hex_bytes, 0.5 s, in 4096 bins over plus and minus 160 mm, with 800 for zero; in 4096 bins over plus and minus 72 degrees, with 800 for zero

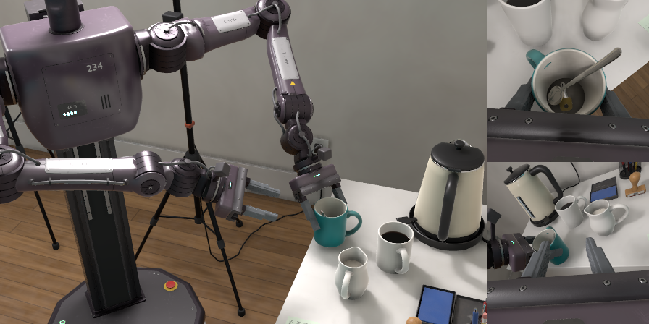R 27 882 1116, 92 40 1, -14 35 -93, 49. L 166 1001 1205, 35 71 -61, -87 0 -49, 77. Camera 1873, -2 57 82, 100 4 0

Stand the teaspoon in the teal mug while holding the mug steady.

80D8097D17F87FD80300F56338A569B0B7F64F063B
